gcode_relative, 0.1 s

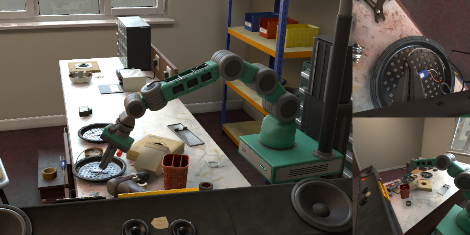R 779 -20 45, 45 -10 -89, 74 -50 44, 2. Camera 1007 1463 830, -30 -88 -37, -95 32 1

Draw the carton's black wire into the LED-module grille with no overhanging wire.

G91 G1 X0.0 Y0.0 Z0.0 A0.0 B0.0 C0.0 S4.6
